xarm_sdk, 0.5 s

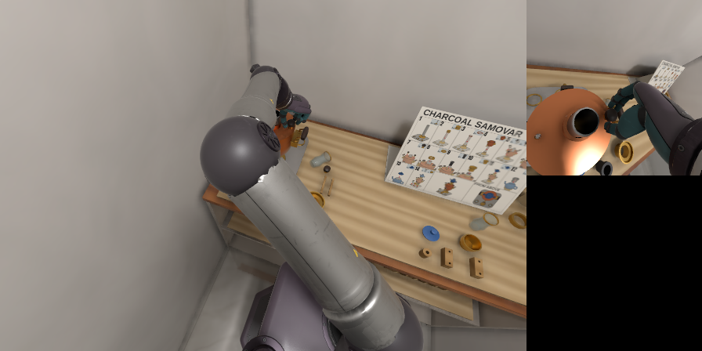R 568 289 259, 0 1 -100, 76 -65 -1, 28, tips 14 23 125, 23 66 126, 5 66 125, -10 43 56, -22 42 50. Base. Camera 6 181 857, 48 18 -86, 35 -94 0
arm.set_servo_cartesian([568.2, 289.4, 258.8, -179.5, -0.5, 49.8])
arm.set_gripper_position(248)
arm.move_thumb(13.9, 22.7, 124.8)
arm.move_index(23.5, 65.7, 125.5)
arm.move_middle(5.4, 65.6, 125.4)
arm.move_ring(-10.0, 43.2, 55.5)
arm.move_little(-21.9, 42.0, 50.4)
base.move(0.0, 0.0, 0.0)

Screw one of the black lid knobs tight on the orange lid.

arm.set_servo_cartesian([566.9, 289.1, 257.1, -179.6, 0.0, 105.5])
arm.set_gripper_position(264)
arm.move_thumb(14.9, 23.7, 124.8)
arm.move_index(23.4, 68.0, 125.6)
arm.move_middle(6.4, 68.9, 125.5)
arm.move_ring(-9.9, 40.7, 63.1)
arm.move_little(-21.4, 40.5, 55.1)
base.move(0.1, -0.2, 0.0)
